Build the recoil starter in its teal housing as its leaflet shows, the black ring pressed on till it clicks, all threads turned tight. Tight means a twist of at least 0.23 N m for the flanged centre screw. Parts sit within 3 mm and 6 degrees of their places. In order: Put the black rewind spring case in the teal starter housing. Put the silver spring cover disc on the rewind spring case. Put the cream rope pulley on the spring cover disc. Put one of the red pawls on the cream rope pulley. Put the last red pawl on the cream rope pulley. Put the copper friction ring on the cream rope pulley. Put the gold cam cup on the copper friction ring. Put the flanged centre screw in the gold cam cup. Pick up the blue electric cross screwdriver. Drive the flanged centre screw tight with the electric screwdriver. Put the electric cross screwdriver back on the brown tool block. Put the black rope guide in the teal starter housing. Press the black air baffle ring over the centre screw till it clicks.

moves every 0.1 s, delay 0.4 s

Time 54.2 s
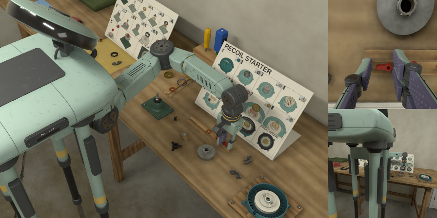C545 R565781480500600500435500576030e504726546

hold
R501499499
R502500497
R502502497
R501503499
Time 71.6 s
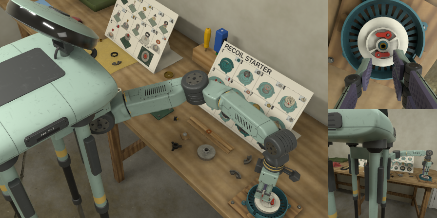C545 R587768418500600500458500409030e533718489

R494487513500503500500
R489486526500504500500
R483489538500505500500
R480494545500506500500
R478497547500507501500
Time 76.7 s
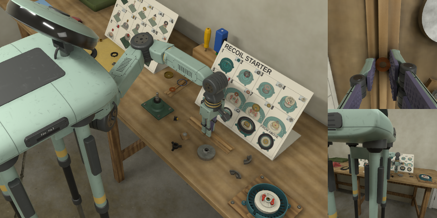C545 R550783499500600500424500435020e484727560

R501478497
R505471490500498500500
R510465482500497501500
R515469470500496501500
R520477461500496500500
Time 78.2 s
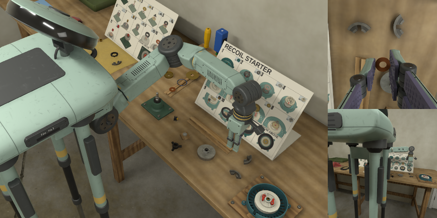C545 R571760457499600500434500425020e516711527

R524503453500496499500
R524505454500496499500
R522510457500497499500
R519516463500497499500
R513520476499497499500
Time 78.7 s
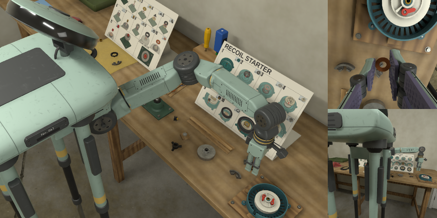C545 R583760434499600500438500421020e526711507

R508520488
R504516497
R501510500500500499500
R500506501
R500504500
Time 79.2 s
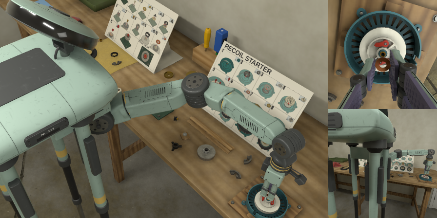C545 R592767416499600500443500418020e533716483

hold
hold
hold
R500501500
R500503500
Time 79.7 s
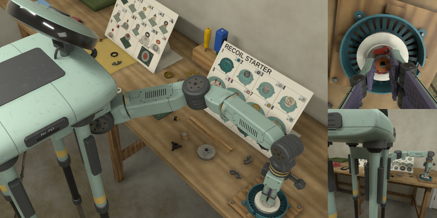C545 R592772415500600500443500418020e533718483

R500503500
R500503500
hold
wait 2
R500500500
hold
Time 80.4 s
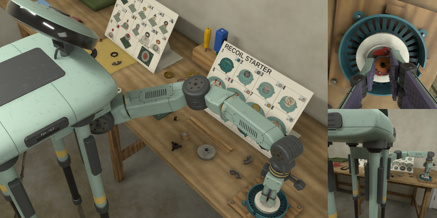C545 R592773415500600500443500418020e533719483

hold
R500500500500500500507
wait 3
R500497500
R500490500
R500485500
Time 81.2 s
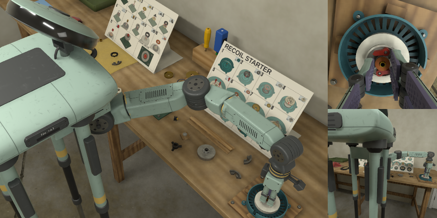C545 R592773415500600500443500418027e533719483

R500484500
R500487500
hold
hold
hold
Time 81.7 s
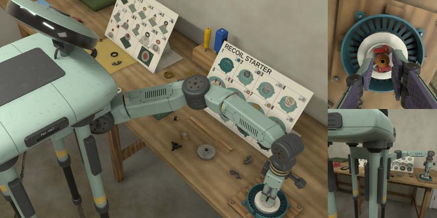C545 R592769415500600500443500418027e533717483

hold
R496494507500500500530
R490488515
R481486528500499500500
R473490537
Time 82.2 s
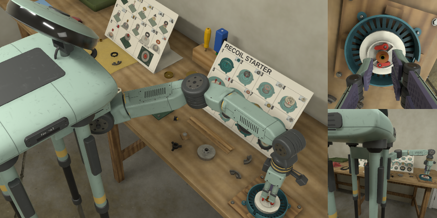C545 R592766415500600500443500418027e533716482

R469494545e485494556
R467496547
R466498547
R466499547500499501500
R466499548
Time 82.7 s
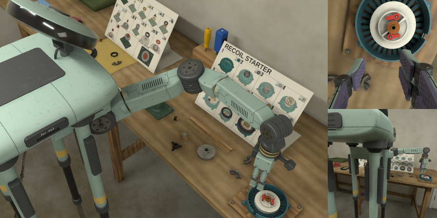C545 R583761428501600500444500417054e530712496

R467500547
R467500547
R466500548
R467500548
R468500549500499501500
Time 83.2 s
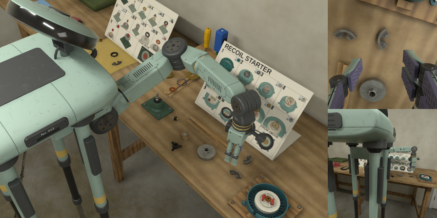C545 R566760453501600500445500417057e517709525

R470500549e457509534
R471500550e456511530
R473500550e454511527
R475500551e452512524
R476500553501499501500e452512520
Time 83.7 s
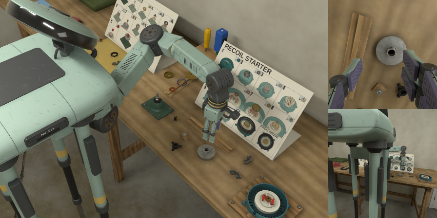C545 R547760481501600499446500416057e491712552

R478501554e448503515
R480500553e447494509
R480500554
R482500555e454499503
R484500554500499501500e458494499
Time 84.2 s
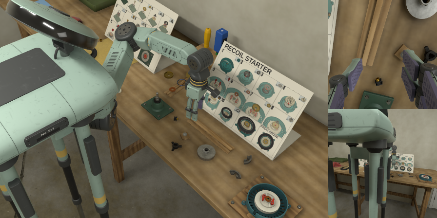C545 R535760506501600500446500416057e470717562

R485499555e463499499
R485500556e469507500
R486501556e474506499
R486501555e475494495
R485502556501499500500e478492494
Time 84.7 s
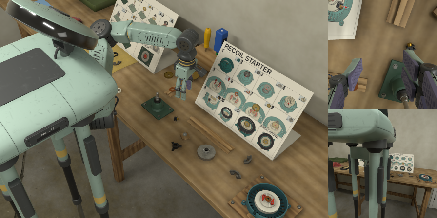C545 R525760534500600499447499415057e444716565

R486503554
R486508553
R486514552
R488522547
R491529539
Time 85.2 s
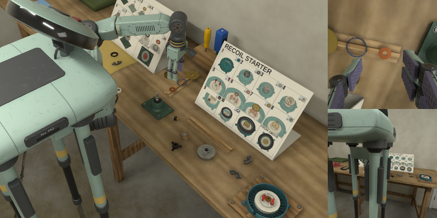C545 R517761564500600499448499415057e429716564

R494530525501499500500
R497526512
R500515503
hold
hold
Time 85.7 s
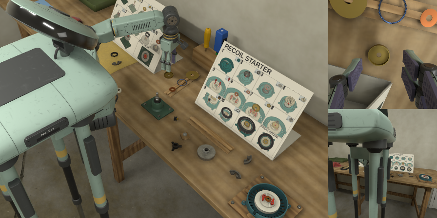C545 R511772589500600499448499415057e425723565

hold
R500503499
R500507498
R500509498
R500510499
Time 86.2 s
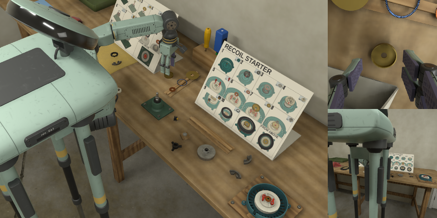C545 R510777590500600500448500414057e425726565

R499511499
R500512500
R500510500
R500507500
hold
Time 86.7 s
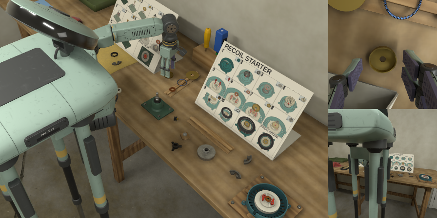C545 R510781590500600500448500414057e424728565

hold
R500500500500500500482
hold
hold
hold
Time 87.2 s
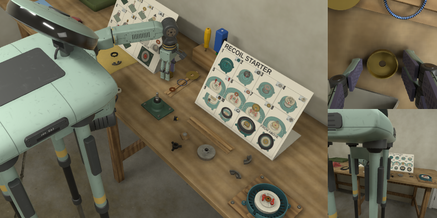C545 R510785590500600500448500414057e424730566

hold
hold
R500500500500500500495
hold
hold
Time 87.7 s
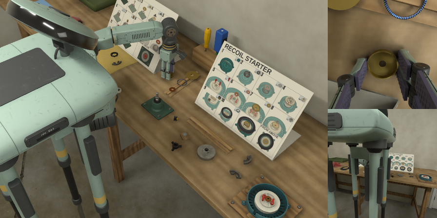C545 R510785590500600500448500414043e424730566

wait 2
R500497500
R500494500
R500490500
R500486500
R501481498
R502476496
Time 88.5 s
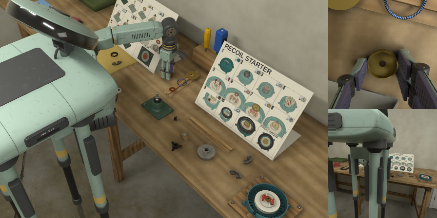C545 R510784590500600500448500414043e424730566

R504470487
R507465476
R509467463
R511475455
R513484451
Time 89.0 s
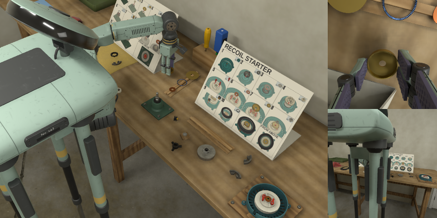C545 R511776589500600500448500414043e424725565

R514490450
R515495447
R515498446
R515500446
R514500446
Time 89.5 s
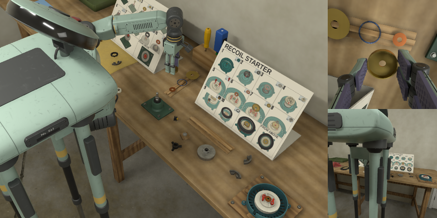C545 R516761569500600501448501414043e427716564

R514500446
R515500448
R516500447
R517500447e541499499
R518500448e547507499
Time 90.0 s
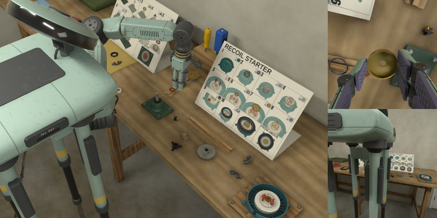C545 R523760541500600501448500414043e437710563

R519500450e547501494
R521500449e548495488
R523500449e553503487
R524500450e554506483
R525500452e549499478
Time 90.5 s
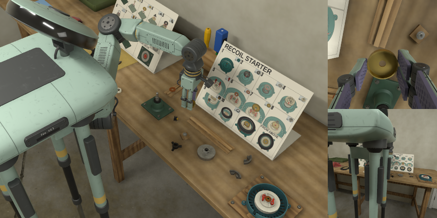C545 R532760513500600500448500414043e457707562

R526500452e548496473
R528500453e550507472
R530500453e549510469
R531501455e543504465
R531500456e538499462
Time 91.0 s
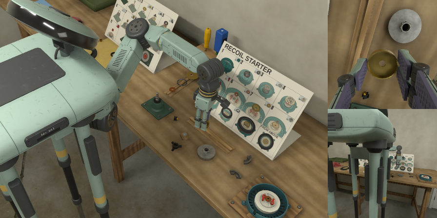C545 R544760486499600500449500414043e485707553

R532499455
R533499455
R533500455
R533501456
R533501456
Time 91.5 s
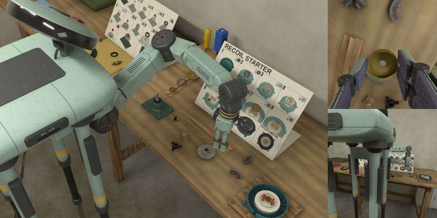C545 R559760461499600500449500414043e509709535

R532503456
R532505456
R532509458
R529512462
R521516473
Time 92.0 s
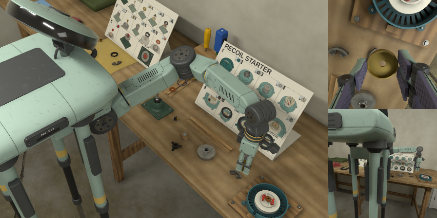C545 R576760437499600500449499414043e525710510

R513517485
R506513495
R502510500
R501506501
R501503501
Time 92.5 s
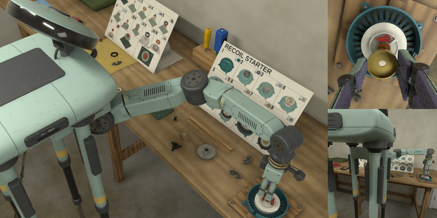C545 R591765416499600500448500414043e532715484

R500501500
hold
hold
R500500500
R500502500
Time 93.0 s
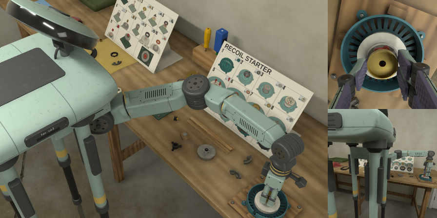C545 R592770415500600500448500414043e533718483

R500503500
R500503500
R500502500
hold
R500501500
hold
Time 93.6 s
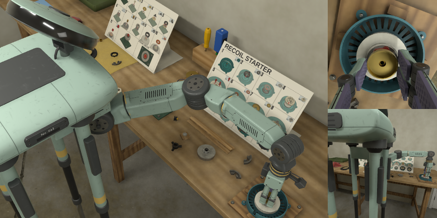C545 R592771415500600500448500414043e533718483

R500501500
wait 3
R500500500500500500510
R500500500500500500508
hold
hold
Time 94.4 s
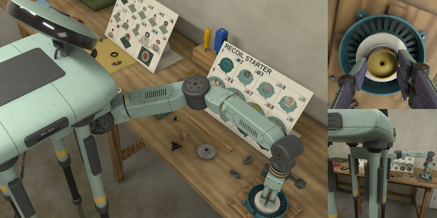C545 R592772415500600500448500414043e533718483

R500497500
R500491500
R500486500
R500485500
R500488500
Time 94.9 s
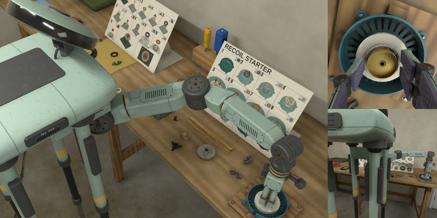C545 R592772415500600500448500414051e533718483

hold
hold
hold
hold
R496494505500500500477
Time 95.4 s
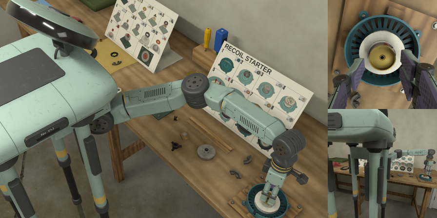C545 R592766415500600500448500414051e533716482

R490488512
R481486524
R473490532
R467494539
R465497541
R465499541
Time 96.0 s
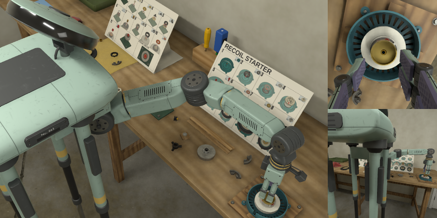C545 R589763418500600500448500414042e531713489

R465500542
R465500542
R465500542
R464500542e470501542
R465499541e468503540
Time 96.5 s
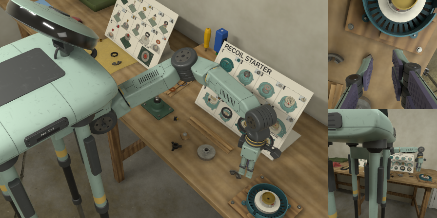C545 R572760439501600500448500414028e521708517

R465500541e466503537
R465500541e462502536
R465500541e460506535
R465501542
R466505541
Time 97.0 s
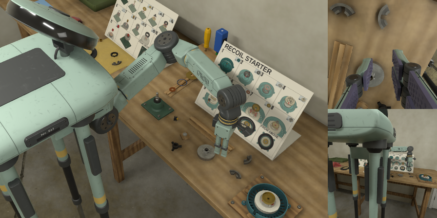C545 R554760461501600499448500414028e504708540

R466509540
R469517536
R475525530
R485527519
R493523509
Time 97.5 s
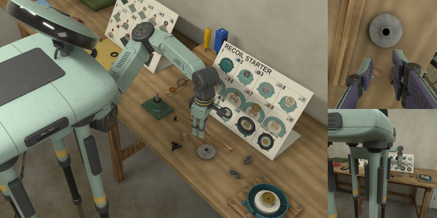C545 R537761481501600500448500414028e485711555

R498514502
R499508501
hold
R500501500
hold
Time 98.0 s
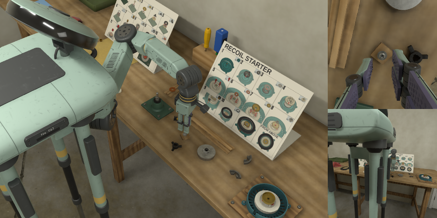C545 R526772494500600499448500414028e469720564

hold
R500504500
R500508500
R500509500
R500509500
R500511500
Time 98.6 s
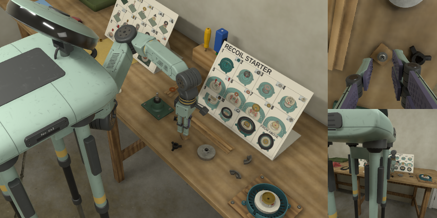C545 R526775494500600500448500414028e469721564

R499512500
R500510500
R500506500
R500503500
hold
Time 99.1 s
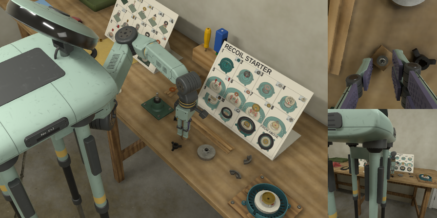C545 R526780494500600500448500414028e469723564

hold
hold
R501499500500500500494
hold
hold
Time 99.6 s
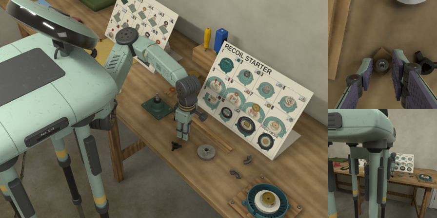C545 R526783494500600500448500414028e469724565

hold
hold
hold
R500500500500500500491
hold
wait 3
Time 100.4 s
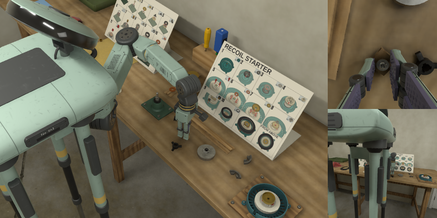C545 R526782494500600500448500414022e469724564

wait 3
R500498500
R500494500
R500490500
R500486500
R500481500
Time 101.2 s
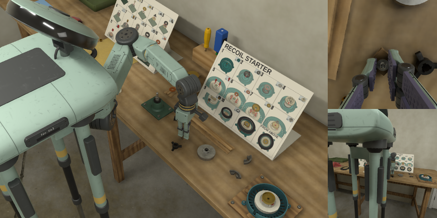C545 R526782494500600500448500414016e469724564

R502476497
R509468490e515486492
R516462482
R524467471
R530477464
